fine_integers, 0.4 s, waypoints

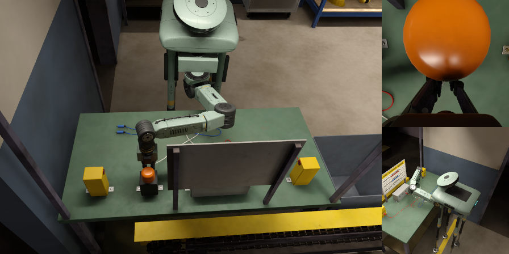R 714 -219 64, 10 0 -99, 8 -100 1, 14. Base. Camera 1387 -95 1187, -64 5 -77, 1 100 5
71443,-21922,6381,31338,1190,1648,1389,0,0,0

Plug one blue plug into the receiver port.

68618,-22603,9022,31153,-1230,2904,3207,-21,4,0
